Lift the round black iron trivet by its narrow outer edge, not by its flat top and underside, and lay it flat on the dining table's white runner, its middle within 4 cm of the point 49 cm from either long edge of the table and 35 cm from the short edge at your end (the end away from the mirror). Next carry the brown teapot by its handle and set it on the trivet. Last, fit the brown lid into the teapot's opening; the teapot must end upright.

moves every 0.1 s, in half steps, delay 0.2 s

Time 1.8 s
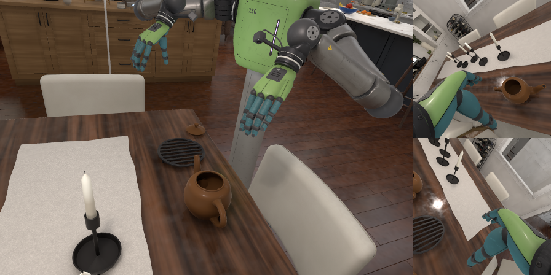C532 R467585486500600501438500422096t515488623i521606624m504606625r487607622l472604602e442556578 L545581399500600499562501578096t515512623i521394624m504394625r487393622l472396602e637571427

hold
Lm500502500
Li498500500m500519499r500511501l500502501
Li496500500m500544485r500542494l502524507
Li495500500m502554462r502563467l506554496
Lm502539457r503549448l507560468
Li498500500m502516471l505536455
Ll501509466
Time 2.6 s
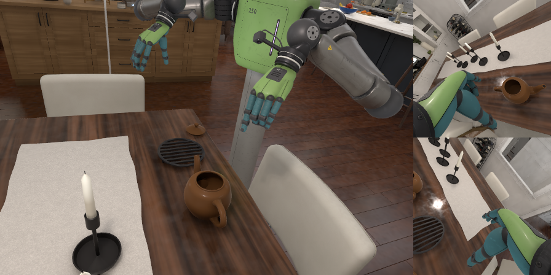C532 R467585486500600501438501422096t515488623i521606624m504606625r487607622l472604602e442556578 L545581399500600499562501578073t515512623i516396624m506453590r489458589l477452596e637571427

Lm500501494l500499485
Lm500500495r500499495
Rm500498500 Ll500500497
Ri498500500m500481499r500489501l500498501 Lr500500498
Ri496500500m500456485r500458494l502476507 Lr500500499
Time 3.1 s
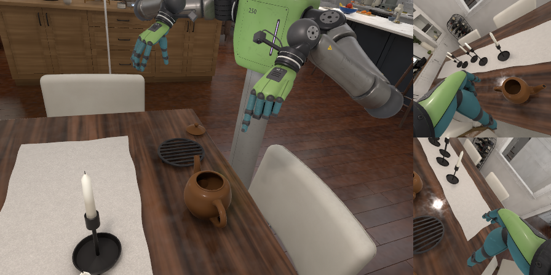C532 R467585486500600501438501422096t515488623i521606624m504606625r487607622l472604602e442556578 L545581399500600499562501578072t515512623i515394624m506457574r490460567l479461560e637571427

Ri495500500m502446462r502437467l506446496
Rm502461457r503451448l507440468
Ri498500500m502484471l504464455
Rl501491466
Rm500499494l500501487
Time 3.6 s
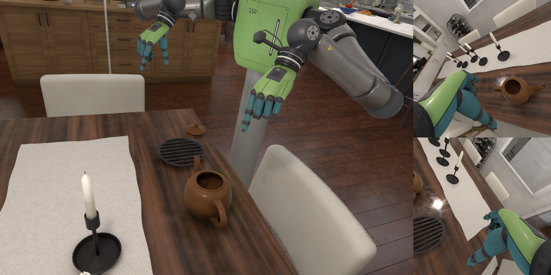C532 R467585486500600501438501422071t515488623i516604624m506544581r490539574l479538576e442556578 L545581399500600499562501578072t515512623i515394624m506457574r490460566l478461559e637571427

Rm500500495r500501495l501500495
R502508500498502498500l501500497 L497508508502498502500
R508520501494506496500 L492518522504494506500
R512532501489510491500 L485530537505490510500
R516542499485514489500 L483542547505488514500
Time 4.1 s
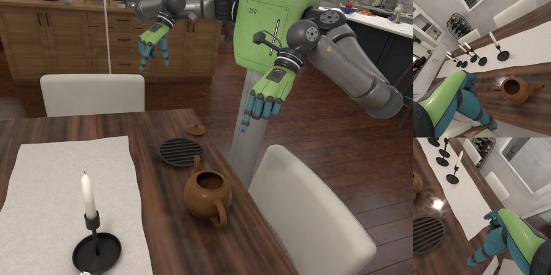C532 R468587486502600499436500423072t515488623i515606624m506544574r490540566l479539560e442558578 L545583401497600501560501580072t515512623i515394624m506457574r490460566l478461559e638573428

R520556499481518487500 L478554561507484519500
R526568500477520484500 L473566572510480523500
R528576500475522482500 L470572580512478525500
R530576500475524480500 L470572582512478527500
R530578500475524480500e520546528 L468574584512478527500
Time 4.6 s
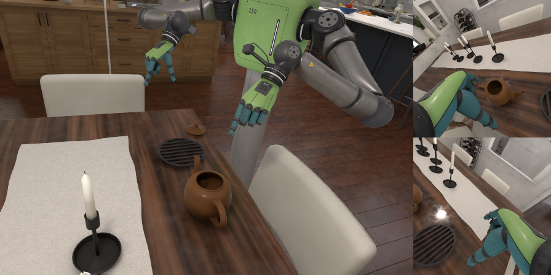C532 R475603485513597479424496436072t515488623i515606624m506544574r490540566l479539560e445568585 L537598418478597507546504589072t515512623i515394624m506457574r490460566l478461559e639585434

R530580500473524480500 L468578588512478527500
R528580500475522482500 L468576584510478525500
R528582500477520484500 L470578586512478525500
R524578498481516487500 L470576578510480525500e495566574
R520574497485514489500 L473578570509482521500e499558574
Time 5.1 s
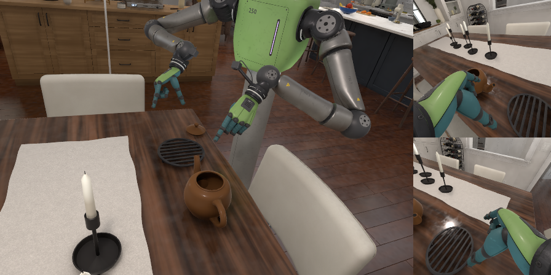C532 R483624484522586454411498454072t515488623i515606624m506544574r490540566l479539560e452583592 L528619442453588510526503597072t515512623i515394624m506457574r490460566l478461559e638606451

R516568499489510491500 L478578557507484517500e499548568
R512562499492508493500 L483576543505488512500
R508552497e516524499 L488568527503494508500
R506542496498502500500e510516497 L493558514502496504500
R504534498498502500500 L495550508
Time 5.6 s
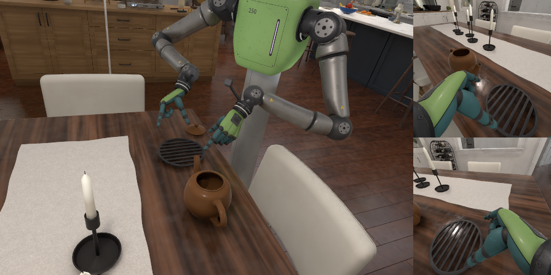C532 R488641483524579444407501462072t515488623i515606624m506543574r490540566l479539560e459593594 L521639456440579509514500599072t515512623i515394624m506457574r490460566l478461559e638617468

R502528500 L496538504
R500516500 L498524502
R500506500
hold
hold
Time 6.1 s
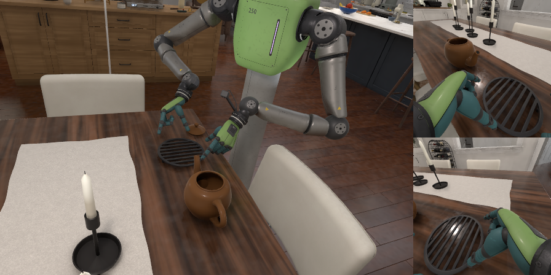C532 R488647483523579443407500463072t515488623i515606624m506544574r490540566l479539560e461596594 L521648457439579508513500599072t515512623i515394624m506457574r490460566l478461559e638619472

R500502500 L500502500
R500512502 L500512502
R500524506 L500522504
R502530506 L498528504
R502532506 L498530504
R504532502 L498528504e500502504
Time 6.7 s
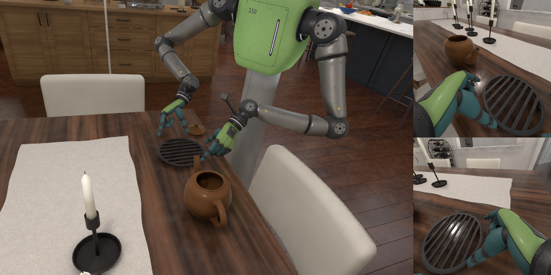C532 R488652483523579443407500463072t515488623i515606624m506544574r490540566l479539560e463597595 L520652458439579508513499599072t515512623i515394624m506457574r490460566l478461559e638620473

R502532502 L500526504
R502524500 L498520500
R500516500e500502494 L498516502
R500508498 L500508500
hold
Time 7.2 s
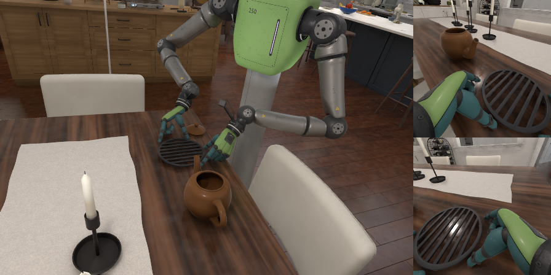C532 R489659484523579443407501463072t515488623i515606624m506544574r490540566l479539560e465600594 L520658459439579508513500599072t515512623i515394624m506457574r490460566l478461559e638620475

R502500500 L500500500
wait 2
R504502496 L496500504
R509502493 L492502505
R511500491 L489502507
R511500491 L489500509
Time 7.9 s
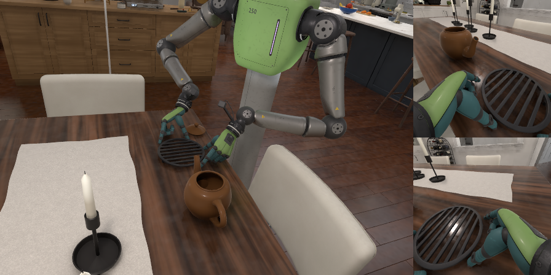C532 R490660483523579443407501463072t515488623i515606624m506544574r490540566l479539560e465601593 L519658459439579508513499599072t515512623i515394624m506457574r490460566l478461559e637621475

R511500491 L489500509
R511500491 L489500507
R511500493 L489500507
R511500493 L489500509
Ri502495502 Li502504502
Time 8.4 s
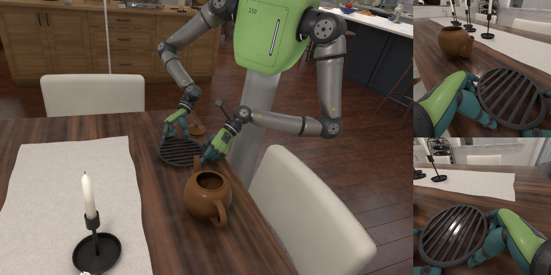C532 R492660481523579443407500463074t514487623i514609622m506544574r490540566l479539560e466603591 L517659461439579508512500599073t514512623i514392622m506457574r490460566l478461559e635622477

R506498496t501501500i503494503 L496498506i503506503
R506490496i504492503 L496490504t502499500i504508503
R506482496i504491504 L496482504i505508504
R506470496i505491504 L496470504i505509504e497496488
R506464496t500501501i505490505 L496464506e497496486
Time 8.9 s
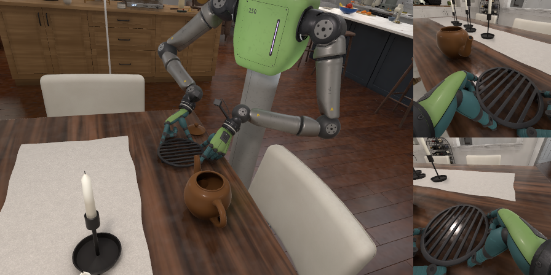C532 R492659481522579443407501464074t515487623i513610622m506544574r490540566l479539560e466603591 L516658461440579508512499599075t514513622i513391622m506457574r490460566l478461559e634623477

R506466496i506489505 L494466506t501498501i506511504e497496490
R506472496t502501501i506489505 L494472506i506511504
R506480494t503502501i506488505 L496480506t503498501
R508490495 Lt504498501i506512505
Ri506488504 Lt504497501
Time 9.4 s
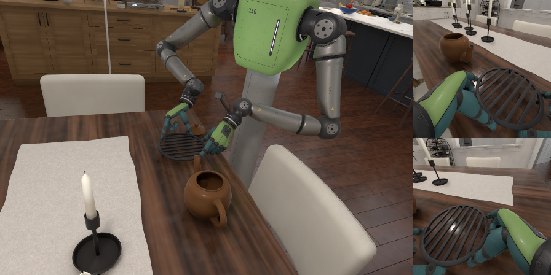C532 R492652481522579443407501465074t515486623i514608623m506543574r490540566l479539560e465601591 L516650461440579507511499599074t513513622i513391622m506457574r490460566l478461559e633622475

Rt502503501 Lt504497501i507513505
Rt502503501 Li506514505
R507496492i506487505 L490496505i506514505
R497494490t501504501 L480494503t504496501i506514505
R483490485i506486505 L466490500i506514505
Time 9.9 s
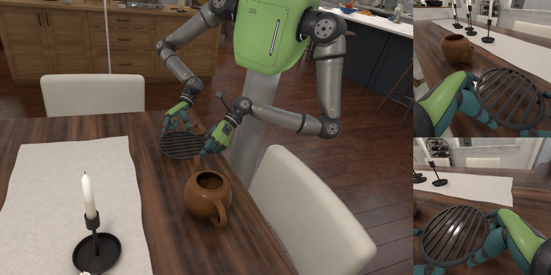C532 R492651481522579443406501465074t516487623i514608623m506543574r490540566l479539560e465601591 L517650461440579507511499599074t516514622i515392623m506457574r490460566l478461559e633622475

R471488480i506485505e481480491 L452488495t504497501i506514505
R458486475i506484505 L441486490t502499500
R446486470 L427486485t501502499i506515505
R436488467i506484505 L417486482t501502499e423496482
R427492463i506483505 L405490479t502502499e415492480
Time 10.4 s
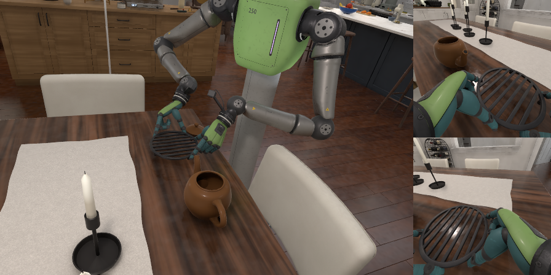C532 R482649478522579443406501465074t515487622i515608623m506543574r490540566l479539560e460596590 L507649457440580507511499599074t517515621i515394624m506457574r490460566l478461559e622623474

R419494458t502505501 L397494476t501501500e407488485
R419496458t503505501 L397496476e409484489
R417496458i507482505 L397496476i506512504e408478491
R417496458t503504501 L397496476e408474493
R419496458i506482505 L397496476e408468495
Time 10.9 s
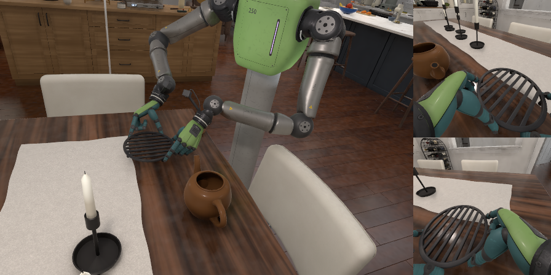C532 R458649469522579443406501465072t515488623i515608623m506544574r490540566l479539560e455589585 L483648448440580507510499599077t517518620i515395624m506457574r490460566l478461559e598619470

R419496456498496500500t503503500 L397496476500508504500t499498501e406462497
R423498456i505482505 L399496481t499497501e409450489
R431496461i505483505 L407498483t498497501i506511504e411438479
R441500464t502503501 L415498486t499498502i507511504e417432480
R454510467t503502500 L430508491t499498502e426438493
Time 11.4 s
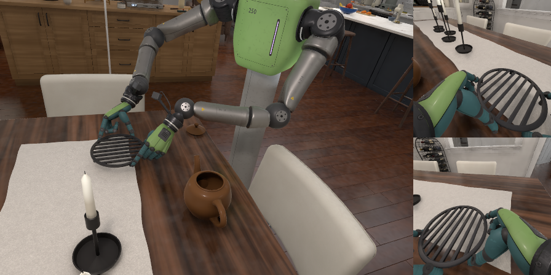C532 R433650461522580444406501465071t516489622i516607623m506544574r490540566l479539560e451584576 L459649439440579508511499599075t516516620i515395624m506457574r490460566l478461559e574607467

R466522469t502503500i505484504 L440518494t500498501e433446507
R486528477t502502500 L460526501t500496501e449462512
R499530482i505487503 L473526508t501496501e463472513
R507528486i505488503 L483522513e473482512
R513520487 L485514511t502496501i506512504e481488511
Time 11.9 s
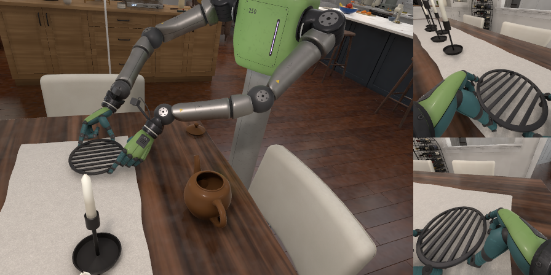C532 R421656456522580443406501466067t517491622i516603625m506544574r490540566l479539560e452585567 L446655435440579508511499599073t514514622i516394624m506457574r490460566l478461559e559595468

R515510489i504488503 L487506513
Lt503499500
Lt503501500i504513504
Lt503503499
Lt503503499i503513504
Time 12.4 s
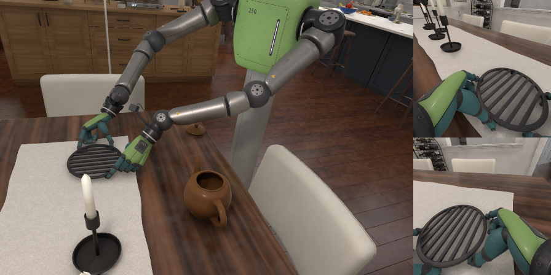C532 R420660456521579443406501465067t516491622i516603624m506544574r490540566l479539560e454586566 L445659434439579507512500599074t514514621i517394624m506457574r490460566l478461559e558594469

Ri503488503
Rt503501500 Lt502501500i503513504
Li503513504
R515498489498496498500
hold
Ri503488503 Lt501499500i502513504
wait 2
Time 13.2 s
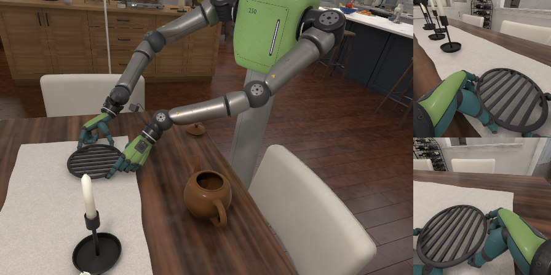C532 R420660456521579443406500466067t516491622i516603624m506544574r490540566l479539560e454587566 L445658434439579507512500599077t515517620i515394624m506457574r490460566l478461559e557594469

Lt501500500
R513498489 L493500514502504500500i503514504
R510498495498502498500 L499500510502496500500
R506498502498512498500 L505500508502490502500t501499501e502502498
R499498510500518498500i502489503 L512498505500484502500e505500492
R495498514500520500500 L518498501500480500500i502509502e503498492
R493498514500516500500i500495501 L518498497500484500500t500498502i501504501e505498490
R491496515500512500500t503500501i498499500 L517496493500490500500t499497502i500497499e509498485
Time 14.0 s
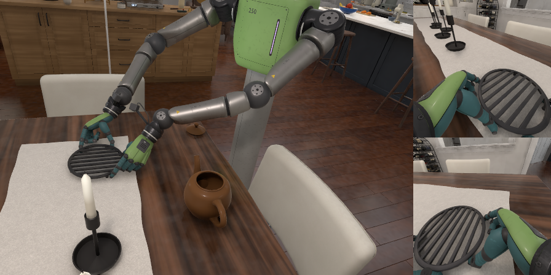C532 R420660458516579441403501475063t516491622i519595627m506544574r490540566l479539560e456591569 L447658435438579501502500600072t516517620i517404627m506457574r490460566l478461559e558594468

R491486515t501500501i498506499 L517486493t499496502i498490498e516494471
R493472516t498498501i498512497 L516472497500498500500i498489497e521488459
R498460522t497497500i498511497 L522460506e530486450
R504454528i499507498 L527454512i499497499e536490450
R508454533 L529456516
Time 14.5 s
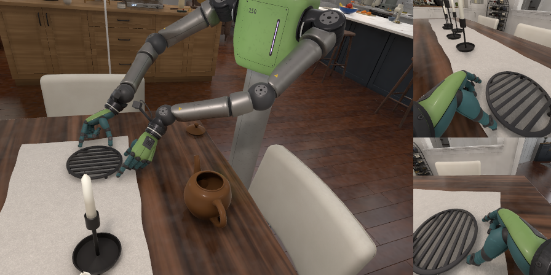C532 R418655462511579440402500482067t517490623i516600626m506544574r490540566l479539560e454589575 L452654434438579497494500600071t515512623i516396624m506457574r490460566l478461559e563592459

R510460529t499499500 L525462516
R507478517 L513478509
hold
L500500500
hold
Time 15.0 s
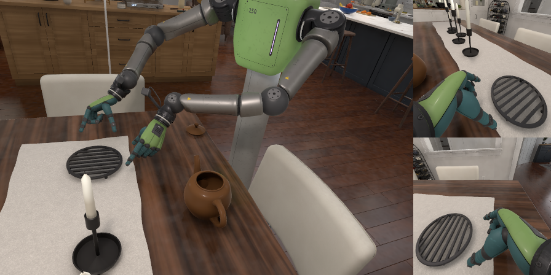C532 R420646468511579440402500482071t515487623i516604624m506544574r490540566l479539560e452584582 L458645437438579497494500600072t515512623i515394624m506457574r490460566l478461559e569592453

hold
R500500500
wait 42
Li501500500m500500503r500500501
Li502500500m499500518r500504509l500500502
Li504500500m498481540r498490538l501500523
Li505499500m498450544r497463553l498479545
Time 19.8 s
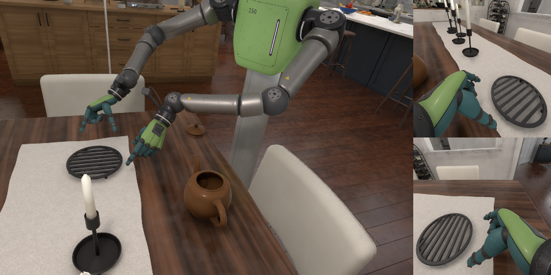C532 R420646468511579440402500482071t515488623i516604624m506544574r490540566l479539560e452584582 L458645437438579497494500600071t515512623i516395624m506458581r490462569l478461560e569592453

Lm499441529r497436541l492445541
Lm500458509r499449516l492441518
Lm500481500l496463499
Lr500488498l500485495
Ll501493497
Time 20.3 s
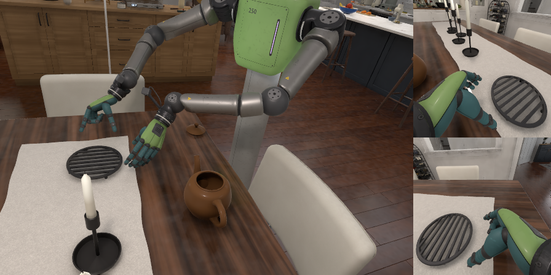C532 R420646468511579440402500482071t515488623i516604624m506543574r490540566l479539560e452584582 L458645437438579497494500600096t515512623i521394624m504395626r487401623l471404606e569592453

Lr500495499l500495497
hold
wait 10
R516496507500498500500t500507502i500498501 L514488495502500502500t500498501i500507502m500503500r500502500l500503502
R531490514500496500500t500512501i500492501 L531474490504500504500t500493502i500513502m500508500r500508500l500507504
R547486521500494500500t500515501i500488501 L549462486506498506500t500488501i500515501m500512500r500511500l500510505
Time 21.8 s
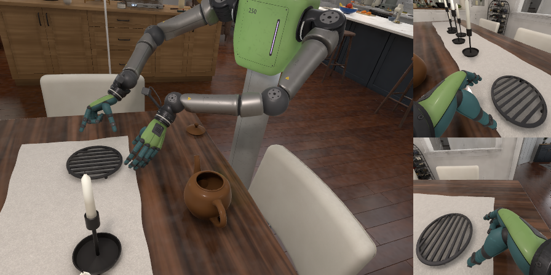C532 R420646468512579440402501482071t515488623i516604624m506544574r490540566l479539560e452584583 L458644437438579497495499600096t515512623i521394624m504393625r487393622l472398604e571592451

R558484528500494500500t500511500i500488500e497486538 L561452482507498509500t500488501i500511500m500512500r500511500l500510504e570492449
R574480535500492500500t499511500i499489500 L576442475509498511500t500491499i500509499m500512500r500511500l500511502e586486442
R587478540502488500500t500512500i500488500 L588432472509498513500t500491500i500510500m500512500r500511500l500512501e602484443
R593480545502488500500t500512500i500488500 L598430471511498515500t500490500i500512500m500512500r500511500l500511500e614484450
R597484547500488500500t500510500i500489500 L607430468511498517500t500489500i500512500m500512500r500512500l500510499e625480457
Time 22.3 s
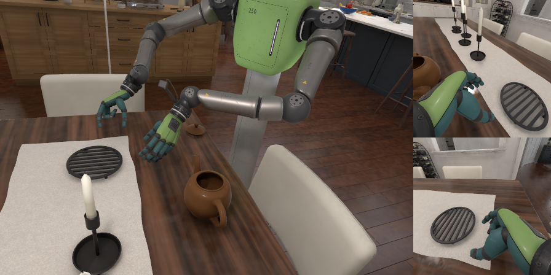C532 R436641476515579441403500476042t515508625i515586626m506543574r490540566l479539560e452581594 L475631432432573501493493599068t515496624i521415625m504411625r487410622l472415610e592590438

R599486545500486500500t500501500i500497500 L611440464513498517500t500490500i500505500m500512500r500512500l500503500e633476468
R599488545502486500500t501514497i501485497m500500498r500501498l500501498 L615452462513498517500t500490500i500505500m500505500r500505500l500503500e640472478
R599492547502488500500t500501500i500497500m500500501r500501500l500501500 L621462463513498519500t500495500i500501500r500506500e647466491
R599494547500488500500t500503500i500496500m500500501 L625474463515498519500t501492499i500508499m500503499e652460505
R597498547500486500500t499497501i499505501r500500501l500500501 L625484463515498519500t500499500i500502500m500503500r500502500e649452519
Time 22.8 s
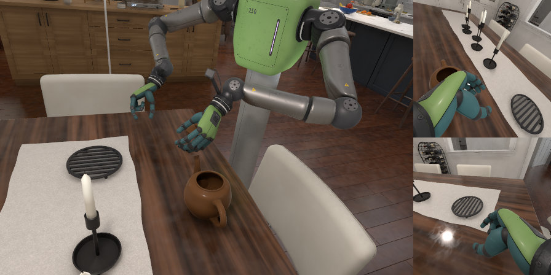C532 R463637489521580444406500465017t515524624i516568624m506543573r490540565l479539559e454578605 L505614423421561506493481598038t515481625i521428626m504427625r487425622l472426609e629583430

R599500547502486500500t500499500 L627492459513496521500t500494499i500503500m500502500r500501500e646442531
R591502543502488500500 L622502453514496521500t500499500i500498500e632434538
R585506538500490500500 L616512444516496521500e611432542
R576508534500490500500 L602530427516496525500t500502500e581454540
R568508531502490500500 L581552414518496527500t500501500e546494533
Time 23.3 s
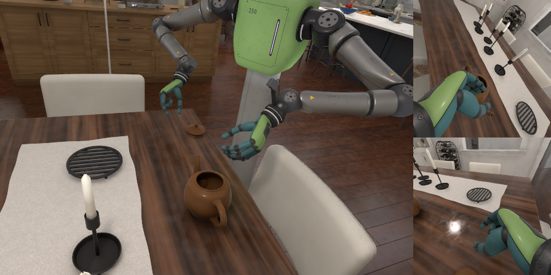C532 R489636502527581447411500454022t515521624i515572625m506543574r490541566l479539560e457581611 L538611412411544511495466594030t515475624i521431625m504429625r487429622l472427609e665567439

R554506526502492500500 L547570405518498525500e505538518
R546506523500494500500 L521582401518496523500e470554498
R537506517500496498500 L501582404516494523500
R527506512 L490576411513496521500
R514502507500498500500 L479568426509496515500
